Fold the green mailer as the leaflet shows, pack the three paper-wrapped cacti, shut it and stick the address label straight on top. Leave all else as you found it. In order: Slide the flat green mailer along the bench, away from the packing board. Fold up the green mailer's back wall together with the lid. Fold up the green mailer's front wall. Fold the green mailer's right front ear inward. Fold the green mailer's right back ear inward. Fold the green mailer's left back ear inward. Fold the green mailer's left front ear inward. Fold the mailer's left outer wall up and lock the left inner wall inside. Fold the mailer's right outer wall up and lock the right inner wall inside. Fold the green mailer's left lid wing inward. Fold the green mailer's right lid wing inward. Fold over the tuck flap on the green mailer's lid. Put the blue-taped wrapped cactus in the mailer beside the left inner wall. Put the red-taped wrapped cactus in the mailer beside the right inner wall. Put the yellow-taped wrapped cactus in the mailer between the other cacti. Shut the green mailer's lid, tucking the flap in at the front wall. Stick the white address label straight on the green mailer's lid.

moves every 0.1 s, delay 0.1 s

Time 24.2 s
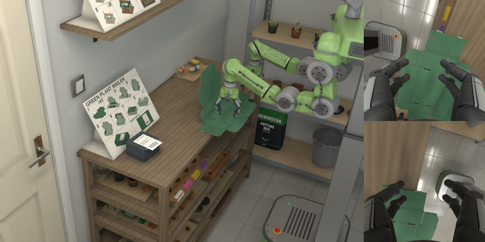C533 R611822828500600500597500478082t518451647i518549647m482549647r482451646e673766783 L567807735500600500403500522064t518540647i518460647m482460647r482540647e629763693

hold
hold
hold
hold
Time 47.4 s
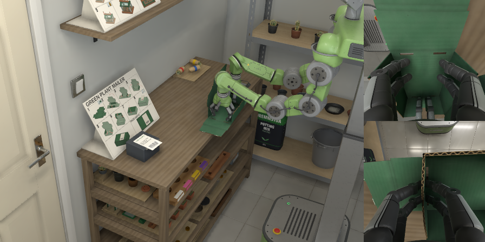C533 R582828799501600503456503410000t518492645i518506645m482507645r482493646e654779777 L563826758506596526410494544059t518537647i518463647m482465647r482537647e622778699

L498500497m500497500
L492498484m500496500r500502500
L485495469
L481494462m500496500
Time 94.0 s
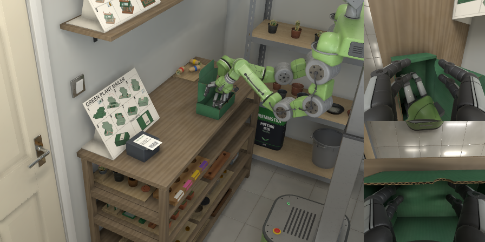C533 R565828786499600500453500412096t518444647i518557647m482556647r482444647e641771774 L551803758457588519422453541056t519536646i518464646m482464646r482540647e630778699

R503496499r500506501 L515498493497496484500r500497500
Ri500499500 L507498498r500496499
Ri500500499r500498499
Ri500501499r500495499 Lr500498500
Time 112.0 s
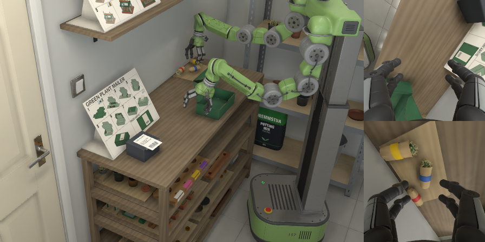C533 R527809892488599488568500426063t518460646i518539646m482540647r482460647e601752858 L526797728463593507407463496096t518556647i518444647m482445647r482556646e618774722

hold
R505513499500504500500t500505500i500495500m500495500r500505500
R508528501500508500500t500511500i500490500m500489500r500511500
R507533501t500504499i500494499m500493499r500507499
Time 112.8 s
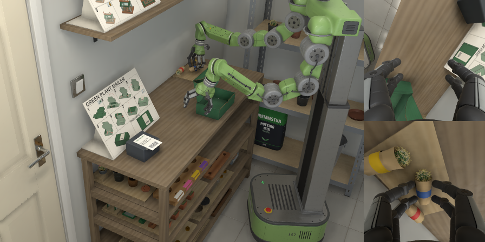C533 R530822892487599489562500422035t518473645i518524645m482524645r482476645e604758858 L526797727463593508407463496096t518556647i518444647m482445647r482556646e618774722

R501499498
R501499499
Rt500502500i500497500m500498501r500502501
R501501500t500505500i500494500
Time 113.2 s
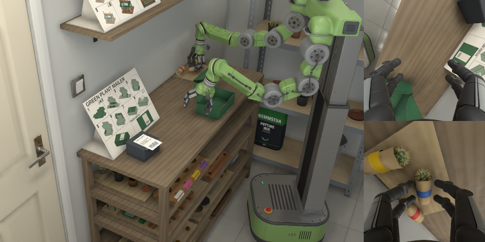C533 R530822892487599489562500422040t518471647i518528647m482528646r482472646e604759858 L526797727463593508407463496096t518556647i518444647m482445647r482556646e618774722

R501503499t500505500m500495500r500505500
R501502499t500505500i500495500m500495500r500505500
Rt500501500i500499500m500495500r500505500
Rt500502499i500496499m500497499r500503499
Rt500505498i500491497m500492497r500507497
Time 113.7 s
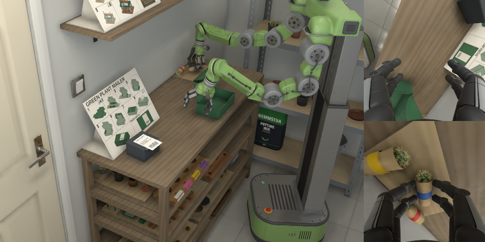C533 R530823892487599489562500422032t518476647i518524647m482524647r482476647e604759858 L526797727463592508407463496096t518556647i518444647m482445647r482556646e618774722

Rt500509497i500486496m500488496r500512496
Rt500510497i500486495m500487496r500514496
hold
R501496499
R501484499
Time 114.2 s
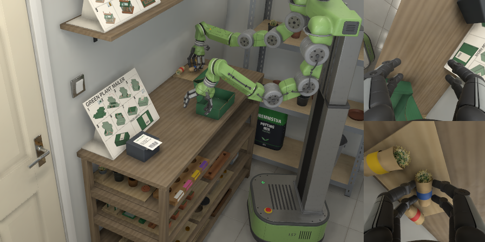C533 R530823892487599489562500422029t518477646i518522646m482523646r482477646e604759858 L526797727463593508407463496096t518556647i518444647m482445647r482556646e618774722

R503470497500501501500
R511462487500507501500
R519463475500513501500
R526474464500516501500
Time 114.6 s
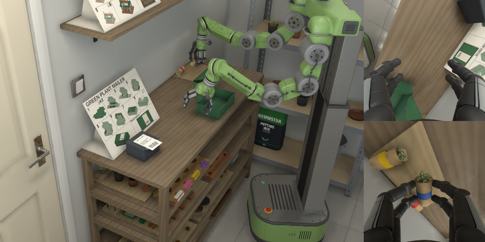C533 R532811889484598490556501417029t518477646i518522646m482523646r482477646e606759856 L526797727463593508407463496096t518556647i518444647m482445647r482556646e618774722

R531487457500517501500
R533495454499518501500
R533497454499519501500
R533498454499519501500
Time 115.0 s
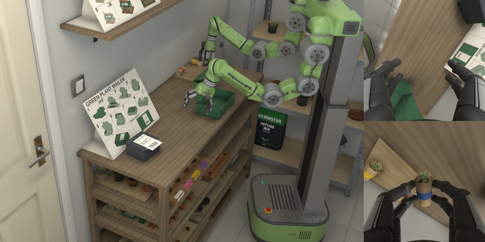C533 R545805871479598496533503406029t518477646i518522646m482523646r482477646e620770843 L526797727463593508407463496096t518556647i518444647m482445647r482556646e618774722

R533498454499518501500
R533498454499518501500
R533498454499519501500 L501499500
R534498454498519501500
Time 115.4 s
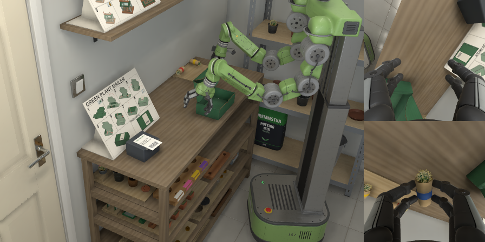C533 R561804849476597502502503400029t518477646i518522646m482523646r482477646e641780828 L526797727463593508407463496096t518556647i518444647m482445647r482556646e618774722

R533497454498518501500
R533498455499518500500
R533498455499519500500e533501490
R532498454499519501500e533496495 Le500500500
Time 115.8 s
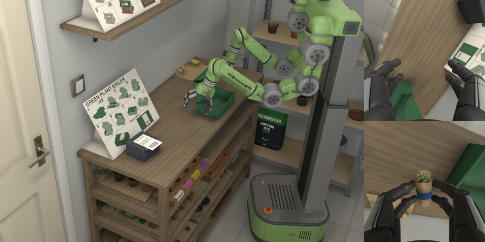C533 R573803832475597507478502403029t518477646i518522646m482523646r482477646e652783822 L526797727463593508407463496096t518556647i518444647m482445647r482556646e618774722

R530498453499518501500
R523499451498515502500
R512499449496511502500
R498500448494506502500
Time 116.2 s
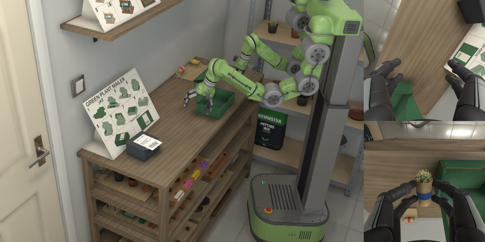C533 R584802809474596512453498412029t518477646i518522646m482523646r482477646e663782822 L526797727463592508407463496096t518556647i518444647m482445647r482556646e618774722

R486501449493501502500
R481501450493499503500
R478501451492498504500
R475502454492498504500
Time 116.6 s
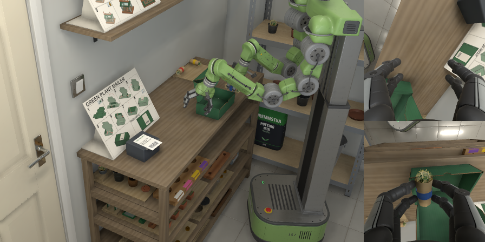C533 R576803787470595503453488413029t518477646i518522646m482523646r482477646e652785816 L526797727463593508407463496096t518556647i518444647m482445647r482556646e618774722

R470504459492499504500
R462508469492499504500
R456510479492498504500
R461510488493499503500
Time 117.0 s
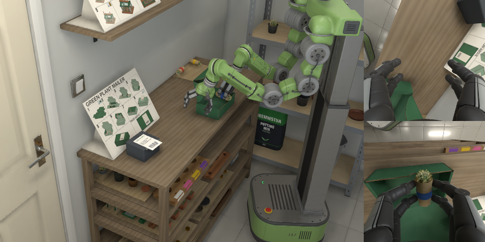C533 R563805773466594493455478414029t518477646i518522646m482523646r482477646e642788810 L526797727463592508407463496096t518556647i518444647m482445647r482556646e618774722

R472508494495499503500
R485503498
R496500500
hold
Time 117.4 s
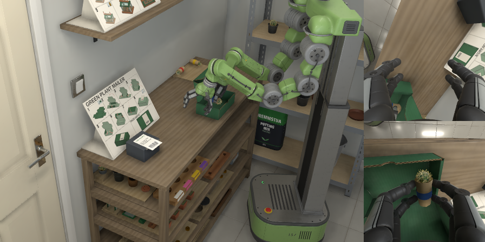C533 R552808770464592488457472414029t518477646i518522646m482523646r482477646e635788808 L526797727463593508407463496096t518556647i518444647m482445647r482556646e618774722

hold
hold
hold
hold
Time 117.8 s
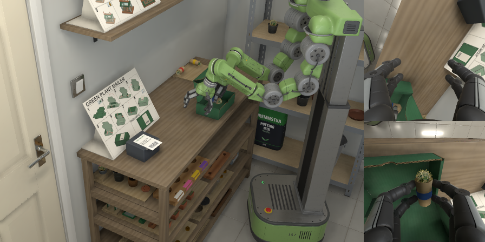C533 R552808771463592488457471414029t518477646i518522646m482523646r482477646e635789808 L526797727463592508407463496096t518556647i518444647m482445647r482556646e618774722

R501499502
hold
hold
hold
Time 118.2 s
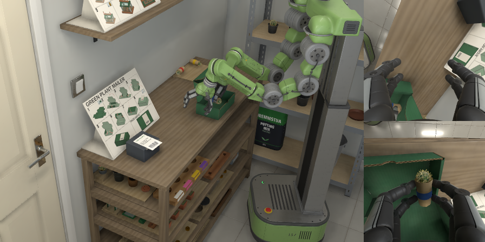C533 R552808771463592488457471414029t518477646i518522646m482523646r482477646e635789808 L526797727463592508407463496096t518556647i518444647m482445647r482556646e618774722

R500506502
R499513504
R499519504
R499522503
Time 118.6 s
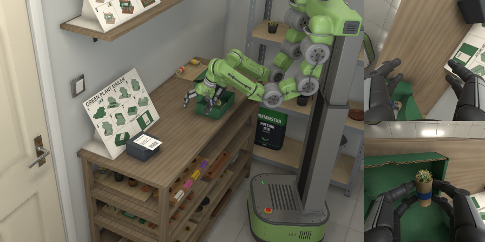C533 R552812772464592488457472414029t518477646i518522646m482523646r482477646e636789809 L526797727463593508407463496096t518556647i518444647m482445647r482556646e618774722

R499523501
R498522500
R498518499
R499512498
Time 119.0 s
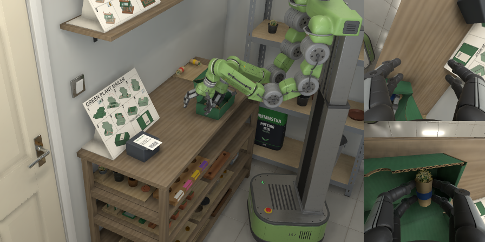C533 R551822772464592488457472414029t518477646i518522646m482523646r482477646e639792810 L526797727463592508407463496096t518556647i518444647m482445647r482556646e618774722

R501506498
hold
hold
hold
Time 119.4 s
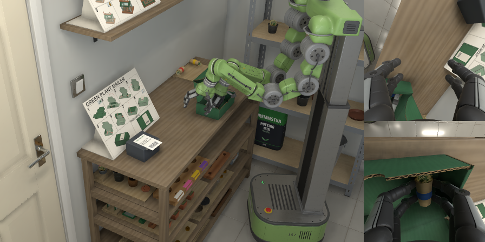C533 R550824771463592488457471414029t518477646i518522646m482523646r482477646e639792810 L526797727463592508407463496096t518556647i518444647m482445647r482556646e618774722

R501500501t500507498i500490498m500490497r500510497
R502500502t500502499i500497499m500497499r500503499
R502499502t500499500i500501500m500501500r500499500
R502499502t500498500i500501500m500501500r500499500
R502498502t500498500i500501500m500502500r500498500
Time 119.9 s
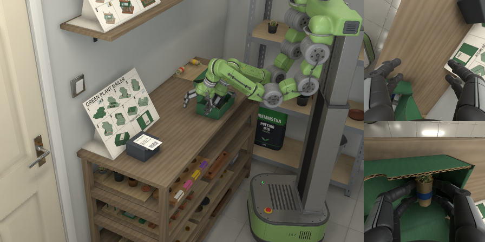C533 R550824772464592488457471414032t518476646i518524646m482524646r482476646e639792811 L526797727463593508407463496096t518556647i518444647m482445647r482556646e618774722

R502495502t500497500i500502500m500502500r500498500
R504484503t500495500i500506500m500506500r500494500
R508471504t500495500i500506500m500506500r500494500
R518464504502500499500i500505500
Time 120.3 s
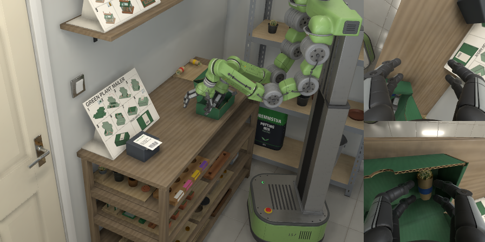C533 R552818773463592488457471415042t518471646i518529647m482529646r482471647e639791811 L526797727463593508407463496096t518556647i518444647m482445647r482556646e618774722

R528463504504501498500
R533472517505501497500t500499500
R533484533507501496500
R532492542508501496500
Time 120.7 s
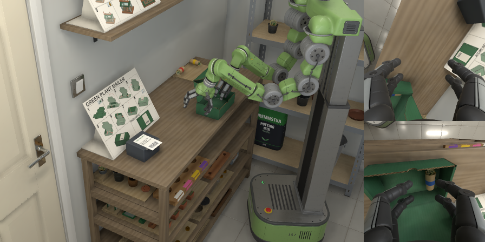C533 R563806779466594493455477413046t518469646i518531647m482531646r482469647e642790811 L526797727463593508407463496096t518556647i518444647m482445647r482556646e618774722

R530494545508501496500
R529495545508501495500
R529496545508502495500
R527496546508502496500
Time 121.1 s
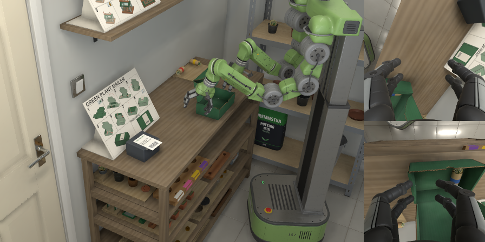C533 R577803801472596505453491412046t518469646i518531647m482531646r482469647e656786819 L526797727463593508407463496096t518556647i518444647m482445647r482556646e618774722

R522496548508500496500
R506498549508493497500
R487501548508485498500
R472503544509479498500
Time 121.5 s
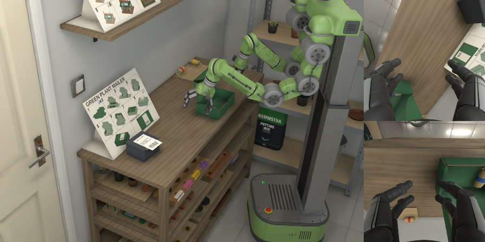C533 R580802821474596513462502407046t518469646i518531647m482531646r482469647e660784821 L526797727463592508407463496096t518556647i518444647m482445647r482556646e618774722

R464503540509476498500
R461503538509475499500
R461503538508474500500
R462503538508474500500
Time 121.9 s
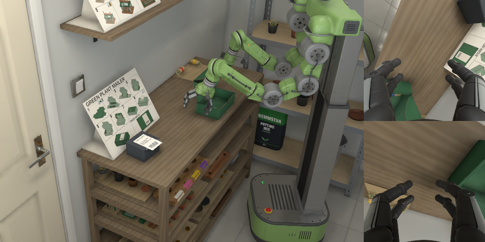C533 R565804836472595514494513401046t518469646i518531647m482531646r482469647e651784822 L526797727463593508407463496096t518556647i518444647m482445647r482556646e618774722

R462502538508475500500
R461503537508475500500
R461503537509475500500
R461502538509475500500
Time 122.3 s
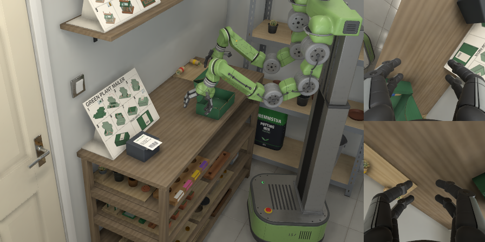C533 R546806854468594513535524410046t518469646i518531647m482531646r482469647e633781828 L526797727463592508407463496096t518556647i518444647m482445647r482556646e618774722

R461502538508475500500
R461503538508475500500
R461503538508475500500
R461502538508474500500
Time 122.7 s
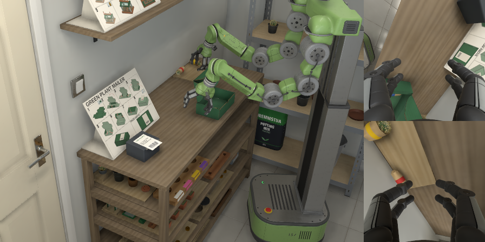C533 R528807870465593510566532432046t518469646i518531647m482531646r482469647e618775837 L526797727463592508407463496096t518556647i518444647m482445647r482556646e618774722

R463501537508475501500
R470501530506480501500
R479500521505486501500
R489499511503492501500
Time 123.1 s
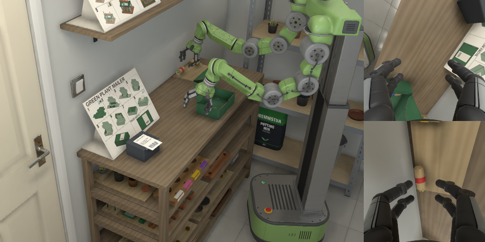C533 R514808883463593508583537458046t518469646i518531647m482531646r482469647e607765846 L526797727463593508407463496096t518556647i518444647m482445647r482556646e618774722

hold
hold
hold
hold
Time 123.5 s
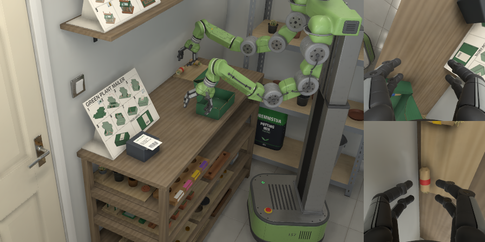C533 R513808884462592507584537460046t518469646i518531647m482531646r482469647e606765847 L526797727463592508407463496096t518556647i518444647m482445647r482556646e618774722

hold
hold
R501499498
hold
hold
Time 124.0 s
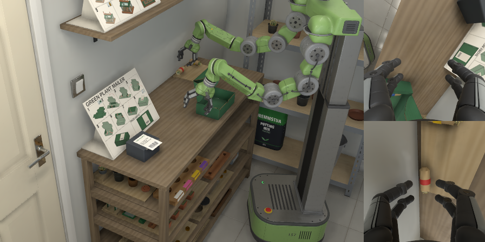C533 R513808884462592507584538460046t518469646i518531647m482531646r482469647e606765847 L526797727463593508407463496096t518556647i518444647m482445647r482556646e618774722

hold
R498513500t500501500i500497500m500497500r500503500
R494527501t500507499i500489498m500489498r500511498
R492530502t500502500i500496499m500497499r500504499
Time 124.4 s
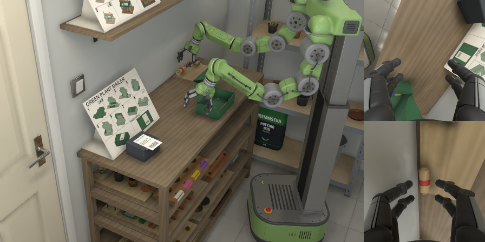C533 R513813884462592507584537460045t518469646i518530646m482530646r482470646e606765847 L526797727463592508407463496096t518556647i518444647m482445647r482556646e618774722

R491525502t500499500i500502500m500502500r500498500
R495514500t500497501
Ri500504501r500496501
hold
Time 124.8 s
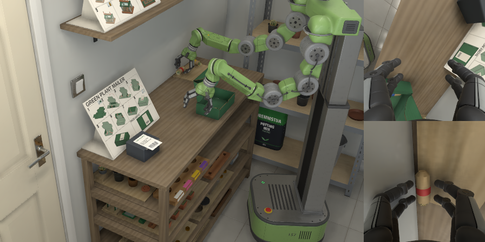C533 R509822884462592507584537460043t518470646i518529646m482529646r482471646e604765847 L526797727463593508407463496096t518556647i518444647m482445647r482556646e618774722

hold
R501499500
hold
R500500500t500505500i500495500m500496500r500505500
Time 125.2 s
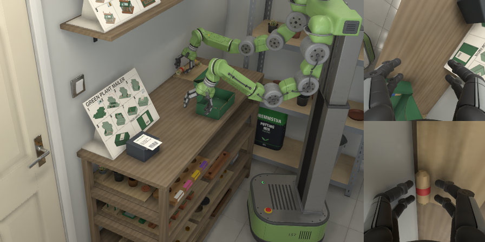C533 R509821884462592507584538460044t518470647i518530647m482530646r482470646e604765847 L526797727463592508407463496096t518556647i518444647m482445647r482556646e618774722

R499502500
R500503500t500505500i500495500r500505500
R501501499t500505500i500495500m500496500r500505500
Rt500501500i500495500m500496501r500505500
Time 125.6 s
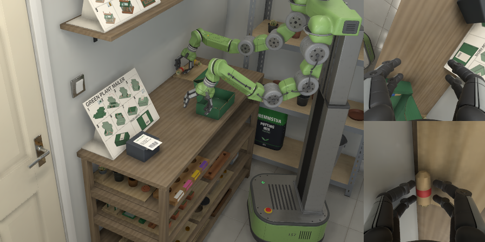C533 R508823885462592507584538460034t518475647i518525646m482526646r482475646e603765848 L526797727463593508407463496096t518556647i518444647m482445647r482556646e618774722

Rt500499500i500495500m500496501r500505500
Rt500499500i500501500m500496500r500505500
Ri500501500m500494500r500499500
R504493498m500498500
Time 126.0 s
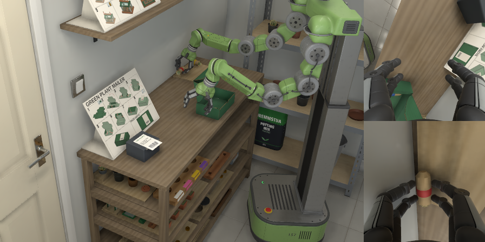C533 R509823884462592507584538460032t518475647i518523647m482522647r482478647e603765848 L526797727463592508407463496096t518556647i518444647m482445647r482556646e618774722

R509480495t500504499i500493498m500494498r500506498
R516469490499504500500t500508498i500488497m500491497r500512497
R524465482496513500500t500510497i500485495m500487495r500515495
R531470474494520501500t500500501i500501501m500501501r500499501
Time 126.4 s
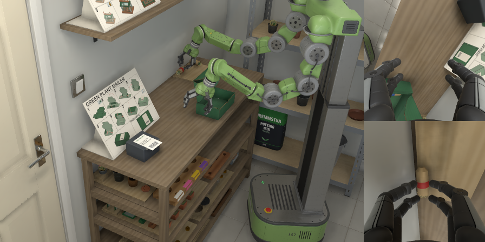C533 R513814882462592508582537456019t518480645i518515645m482514645r482485645e606767846 L526797727463593508407463496096t518556647i518444647m482445647r482556646e618774722

R536481468493523501500t500501502i500501503m500500503r500500503
R538490465493523500500t500501502i500502503m500501503
R539495465493523500500t500504500i500497501m500497501r500503501
R539497464492523500500t500505500i500495500m500495500r500506500
